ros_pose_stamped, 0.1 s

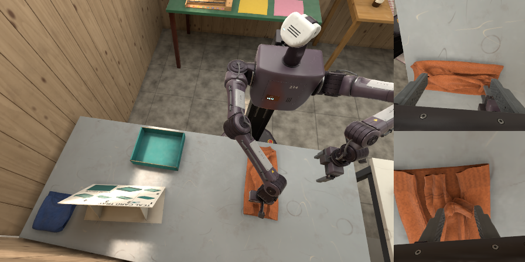R 581 -20 58, -3 0 -100, 1 -100 0, 46. L 444 194 291, 0 -14 -99, 100 1 0, 100. Base. Camera 840 -258 1231, -46 -11 -88, -18 98 -3
right_pose: {position: {x: 0.5806, y: -0.0197, z: 0.0581}, orientation: {x: -1.000, y: -0.007, z: 0.013, w: 0.001}}
right_gripper: {position: 0.0465}
left_pose: {position: {x: 0.4442, y: 0.1943, z: 0.2913}, orientation: {x: 0.700, y: 0.711, z: -0.049, w: 0.049}}
left_gripper: {position: 0.1000}
base: {forward: 0.0000, left: 0.0000, turn_left: 0.000}

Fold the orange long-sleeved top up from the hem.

right_pose: {position: {x: 0.5817, y: -0.0194, z: 0.0593}, orientation: {x: -1.000, y: -0.008, z: 0.010, w: 0.000}}
left_pose: {position: {x: 0.4441, y: 0.1944, z: 0.2913}, orientation: {x: 0.700, y: 0.711, z: -0.049, w: 0.049}}
